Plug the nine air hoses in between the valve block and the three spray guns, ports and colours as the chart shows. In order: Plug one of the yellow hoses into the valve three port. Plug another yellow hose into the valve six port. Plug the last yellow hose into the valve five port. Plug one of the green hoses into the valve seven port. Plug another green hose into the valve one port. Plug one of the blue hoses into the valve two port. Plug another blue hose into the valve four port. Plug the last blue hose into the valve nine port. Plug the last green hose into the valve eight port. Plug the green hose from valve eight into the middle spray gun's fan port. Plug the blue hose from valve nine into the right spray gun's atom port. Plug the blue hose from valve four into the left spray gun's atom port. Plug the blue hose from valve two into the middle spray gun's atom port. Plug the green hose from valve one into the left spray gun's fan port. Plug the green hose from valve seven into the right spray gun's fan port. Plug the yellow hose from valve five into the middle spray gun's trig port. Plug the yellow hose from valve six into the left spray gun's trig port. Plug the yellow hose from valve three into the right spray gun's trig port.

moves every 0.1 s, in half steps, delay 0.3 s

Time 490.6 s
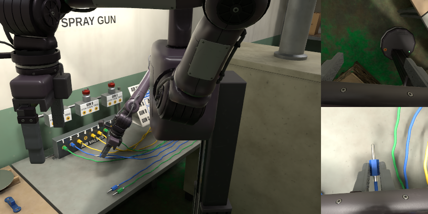C523 R432689534450587494489500599017e503576583 L452561352500600500493500600110e528496358

R478494552502536500500
R476494552500536502500
R476494552500536500500
R478494552500536500500
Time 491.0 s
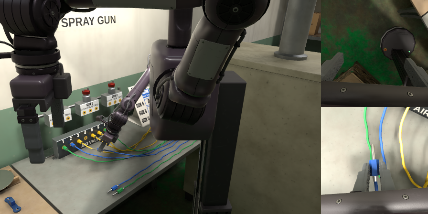C523 R427688545451587508515500599017e503576583 L452561352500600500493500600110e528496358

R478494550500536500500
R478496550500534500500
R474500554500534500500
R470508554500532500500
